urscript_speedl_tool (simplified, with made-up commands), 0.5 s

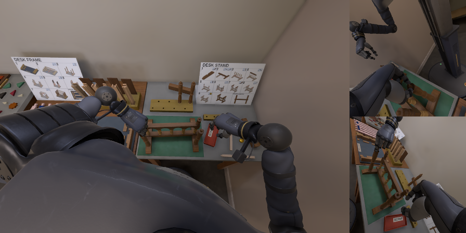R 173 506 197, -6 100 7, -62 -10 78, 10, tips 15 29 124, 15 65 126, 6 44 74, -10 40 66, -21 39 59. L -158 565 212, 7 100 -4, -85 8 52, 2, tips 14 -35 123, 16 -61 126, 7 -45 63, -10 -43 56, -22 -42 51. Base. Head 27 62. Camera 801, 0 88 47, 100 0 0

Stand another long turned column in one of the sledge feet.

right: speedl(in_tool([0.000, 0.000, 0.000, 0.00, 0.00, 0.00]), a=5)
right: rq_move(229)
right: set_thumb([0.000, 0.000, 0.000])
right: set_index([0.000, 0.000, 0.000])
right: set_middle([0.000, 0.000, 0.000])
right: set_ring([0.000, 0.000, 0.000])
right: set_little([0.000, 0.000, 0.000])
left: speedl(in_tool([-0.046, -0.006, -0.028, 0.00, 0.00, -0.02]), a=5)
left: rq_move(234)
left: set_thumb([0.002, 0.007, 0.003])
left: set_index([-0.001, -0.006, -0.002])
left: set_middle([0.000, 0.001, 0.013])
left: set_ring([0.001, -0.001, 0.009])
left: set_little([0.001, 0.004, 0.010])
set_base([0.000, 0.000, 0.000])
set_head([0.00, 0.00])
